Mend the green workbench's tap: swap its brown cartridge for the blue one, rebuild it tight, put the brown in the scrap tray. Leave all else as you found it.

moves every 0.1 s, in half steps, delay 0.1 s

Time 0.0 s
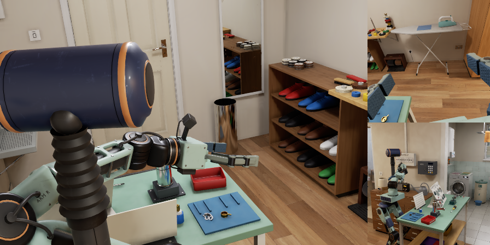C522 R524619481588528537543484411138e419592379

hold
R500496500
R500484500e500484500
R500468500e500466500
R500456500e500456500
R500448500e503454497
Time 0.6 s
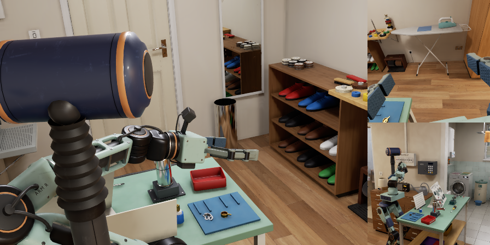C522 R524614481588528537543484411138e419588379

R500448500e503456497
R500456500e501458498
R500460500e500460500
R500462500e497462501
R500462500e499460502
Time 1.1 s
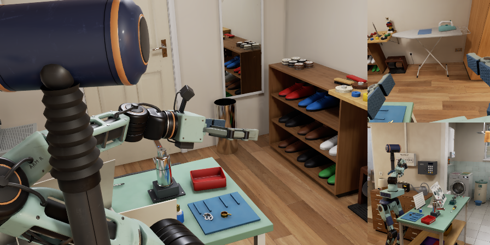C522 R524601481588528537543484411138e420576378

R500462500e499460502
R500464500e497462501
R500476500e494468504
R500490500e494482504
R500498500
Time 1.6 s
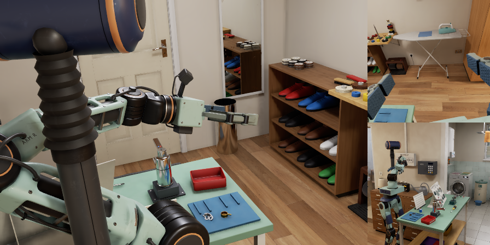C522 R524592481588528537543484411138e419566379

hold
hold
hold
hold
Re489512506
Re475524513
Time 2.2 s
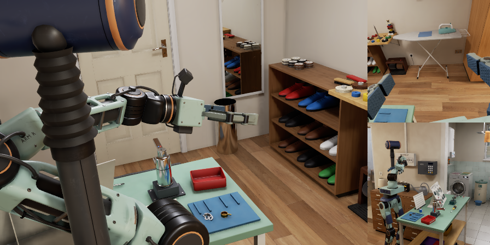C522 R524592481588528537543484411138e419565379

Re477522512
hold
hold
hold
hold
B500498502
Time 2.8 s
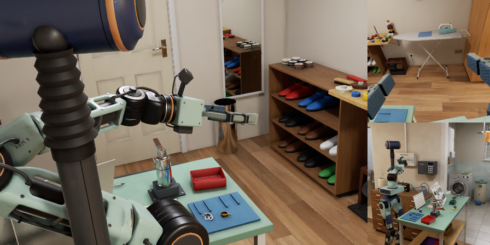C522 R524592481588528537543484411138e415569381

B499496503
B498494505
B498492506
B498491508
B497489509
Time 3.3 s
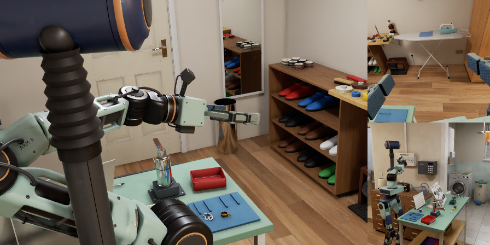C522 R525592482588528539544484412138e418569380

B497487511
B497485512
B496483514
B495482515
B495480517
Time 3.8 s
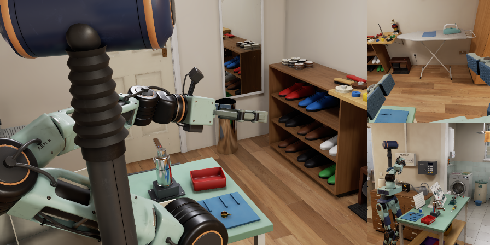C522 R529592484586528542548484414138e426569377

B495479518
B495477519
B494475521
B494474522
B494473523
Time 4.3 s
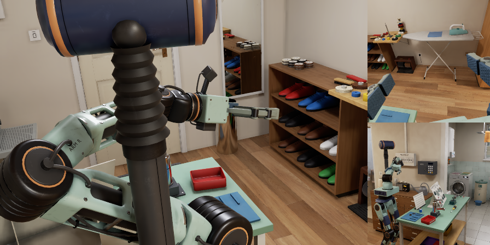C522 R536592487583528548554484417138e440569373

B494471524
B493469525
B493468526
B492467527
B492466528
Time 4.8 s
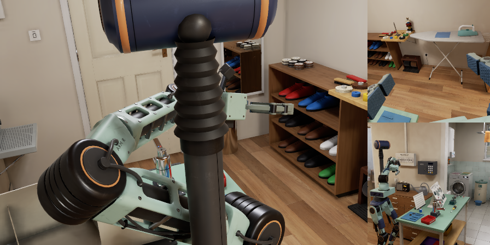C522 R544592491578528556561484422138e460569370

B492465529
B492464530
B492464531
B492463531
B492462532
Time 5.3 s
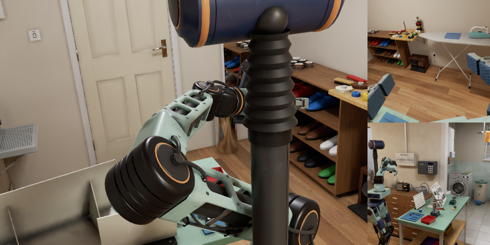C522 R553592498571528564569484430138e483569367

B492461532
B491461532
B491460533
B491460534
B491459534
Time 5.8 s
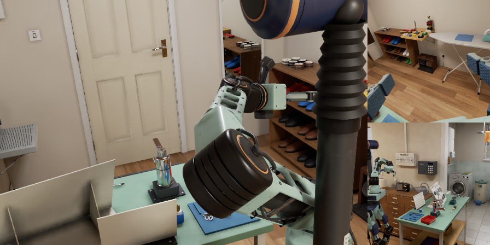C522 R563592507563528572578484439138e509569368

B491459534
B491459534
B491460534
B491459534
B491459534
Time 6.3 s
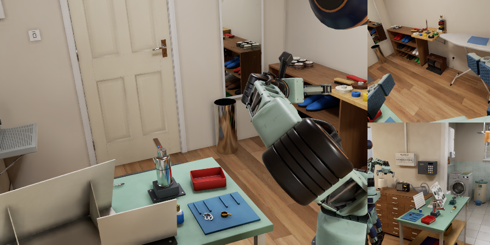C522 R571592517553528580585484450138e536569373

B491460533
B492460533
B492460533
B491461533
B491461532
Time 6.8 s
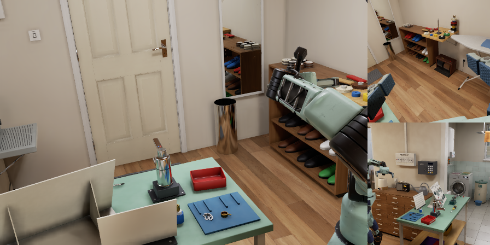C522 R578592528542528586591484461138e562569381

B492462531
B492463531
B492464530
B492465529
B492465529
